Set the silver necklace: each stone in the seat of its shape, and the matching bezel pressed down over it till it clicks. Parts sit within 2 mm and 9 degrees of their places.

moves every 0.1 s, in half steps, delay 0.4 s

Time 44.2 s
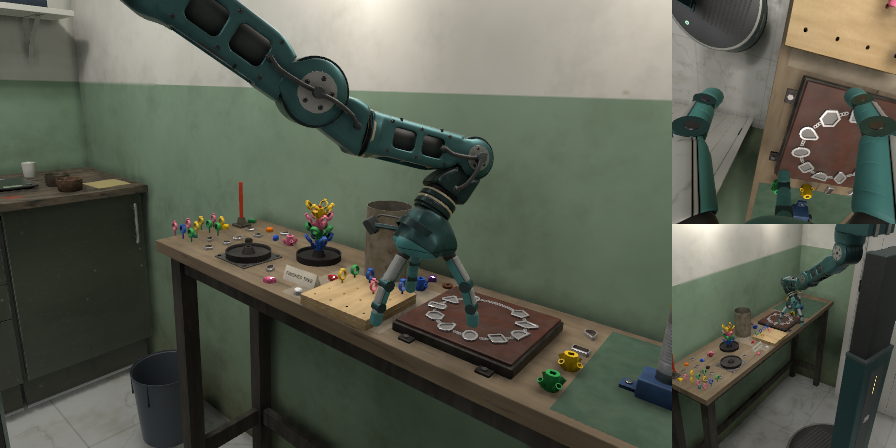C515 R537581430500600500586500551148t500416653i573542653m427542653e492500423

hold
R500500503500494500500t500506500i495497500m505497500
R499502508500484500500t500512500i490494500m510494500
R500504518502466499500t500511500i490494500m510494500
R501506528503446497500t500509500i491495500m509495500
R495504549503430497500t500506500i491495500m509495500
R486500570502420499500t500505500i491495500m509495500
R471494589500418500500t500505500i491495500m509495500
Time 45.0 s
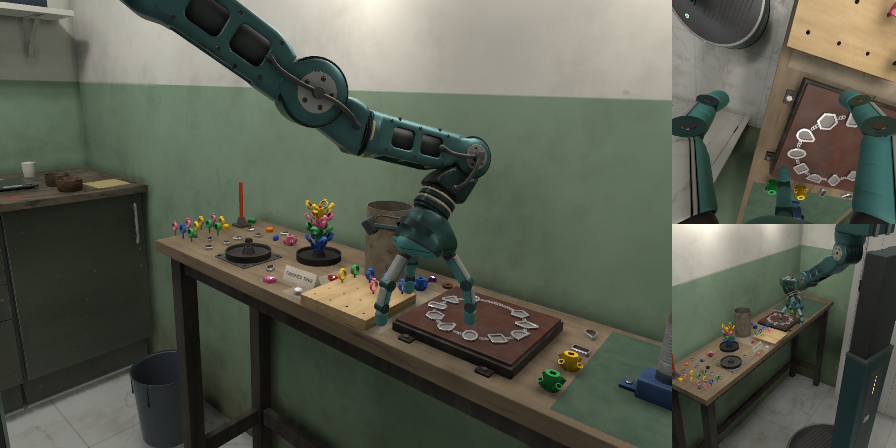C515 R537581431500600500581500559134t500425653i565538653m435538653e492500424

R453490601499420498500t500507500i491495500m509495500
R437492604499426496500t500508500i491495500m509495500
R424494599499432496500t500508500i490494500m510494500
R418494592499440498500t500508500i490494500m510494500
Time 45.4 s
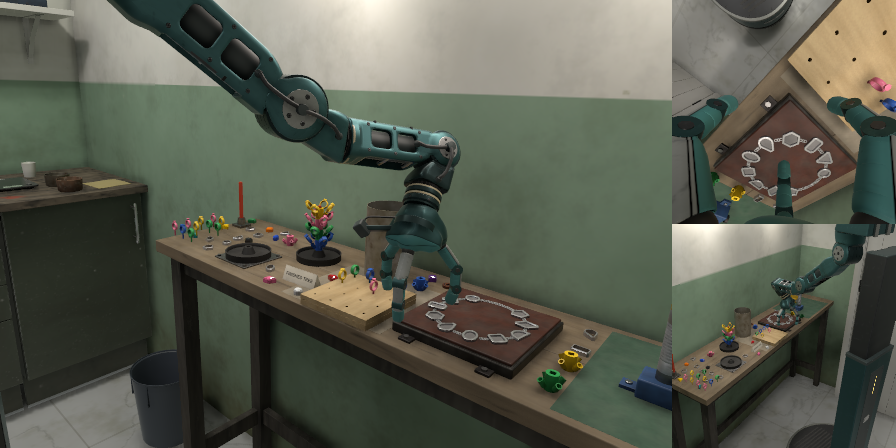C515 R535582443500600502539498592112t500433653i554531653m445531653e485505430

R414492587500446500500t500508500i490494500m510494500
R422488591498454501500t500508500i490494500m510494500
R440482596498462501500t500509500i489494500m511494500
R463480589498472501500t500512500i489494500m511494500
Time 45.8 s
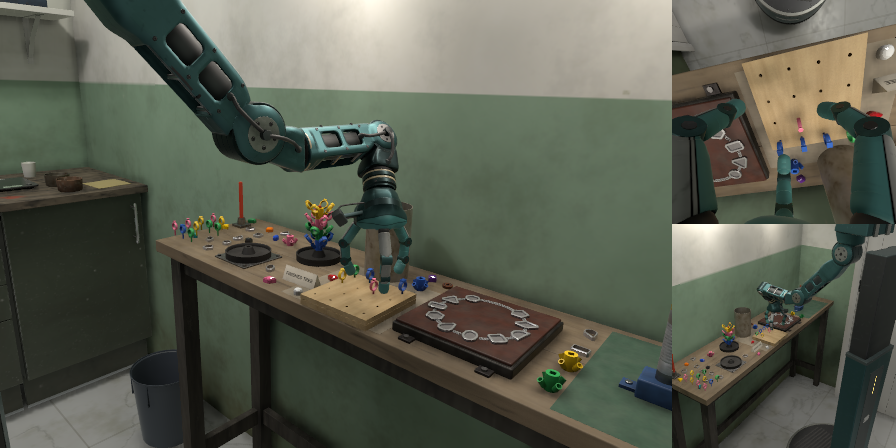C515 R520580466501600501484499599089t500442653i544525653m456525653e468515439

R485484571498484501500t500512500i489493500m511493500
R498488547t500513500i489493500m511493500
R503494521501498502500t500513499i494497499m506497499
R502498506t500513499i495497499m505497499
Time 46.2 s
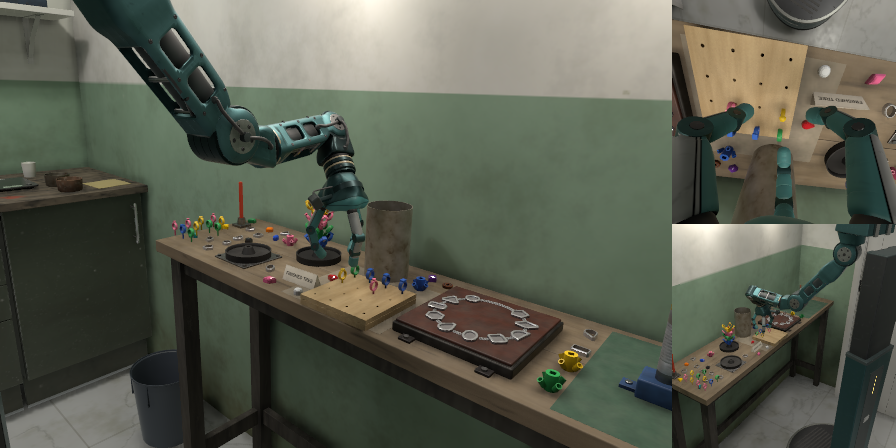C515 R505577486501600500453500588063t500453653i531518653m469518653e457517447

R501498502t500504499
Rt500509496i485491493m515491493
Rt500502500i499500500m501499500
Rt500502501
